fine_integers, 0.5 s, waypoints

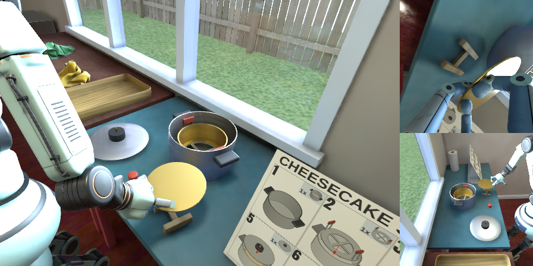R 124 -436 108, 60 -16 -78, 75 -22 62, 20, tips 0 15 134, 17 10 108, -16 10 108. Base. Camera -197 -688 646, 74 33 -59, 45 -89 6
12385,-43620,10787,20410,15438,5526,1954,0,1515,13353,1653,970,10756,-1632,970,10751,0,0,0

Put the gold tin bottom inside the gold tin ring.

18319,-42398,19004,22365,15450,4220,2318,0,2007,12833,1629,942,10874,-1604,982,10784,0,-14,0
